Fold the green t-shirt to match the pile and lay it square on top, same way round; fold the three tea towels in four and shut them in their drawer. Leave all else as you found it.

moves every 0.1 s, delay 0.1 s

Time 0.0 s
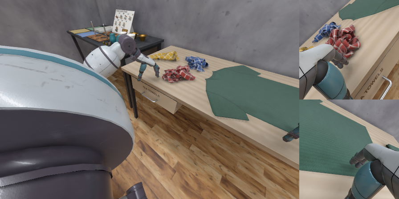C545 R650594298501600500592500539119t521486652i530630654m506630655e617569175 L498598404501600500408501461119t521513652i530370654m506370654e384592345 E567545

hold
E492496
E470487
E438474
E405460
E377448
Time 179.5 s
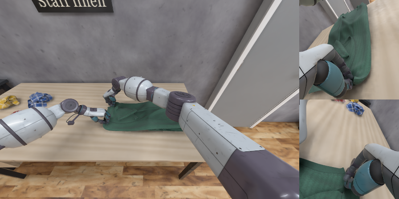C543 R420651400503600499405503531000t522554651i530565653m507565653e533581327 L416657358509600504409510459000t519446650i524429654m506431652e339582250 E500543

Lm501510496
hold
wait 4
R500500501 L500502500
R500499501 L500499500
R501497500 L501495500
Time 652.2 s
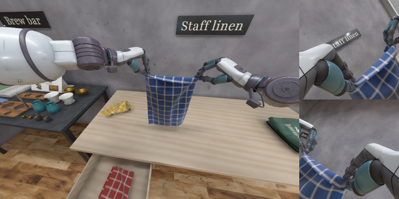C535 R561546363457558570470418549000t518555651i532567654m506569654e665518227 L495543373545579542443562446000t521451653i531439655m511437656e350518291 E509535

R499502500498514499500e492472506
R499501500498515499500e491473509
R499501499497515498500e491477510
R498499500494513498500e490476510
R497499500490511498500e488472510
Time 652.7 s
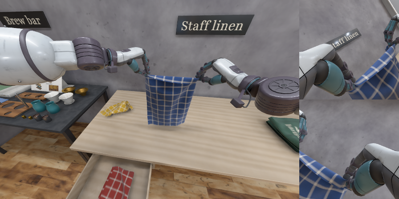C535 R561546363476562575483422560000t518555651i532567654m506568654e660505231 L495543373545579542443562446000t521451653i531439655m511437656e350517291 E509535

R498499501488510498500e487470509
R498497501488509497500e486470509
R498498501488509497500e485472510
R498498501488510498500e484473511
R499499501488510498500e484476512
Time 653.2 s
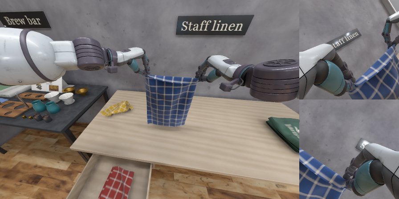C535 R561547363491578562493437577000t518555651i532567654m506568654e653491237 L495543373545579542443562445000t521451653i531439655m511437656e350518291 E509535

R499498501489509498500e485479511
R499498501490508498500e488484511
R499499501491507498500e491491512
R499499501493505499500e494495509
R500500501496503499500
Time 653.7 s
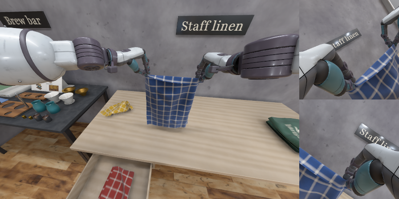C535 R561547363500587549503452587000t518555651i532567654m506568654e648485242 L495543373545579542443562446000t521451653i531439655m511437656e350518291 E509535

R500499500
hold
R500500499499500500500
hold
hold
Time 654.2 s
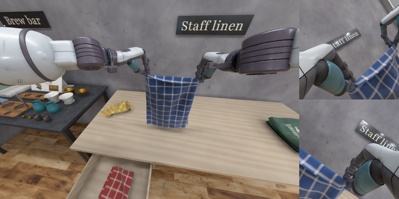C535 R561546363501588547503453588000t518555651i532568654m506568654e647483243 L495543373545579542443562446000t521451653i531439655m511437656e350517291 E509535

hold
hold
hold
hold
hold
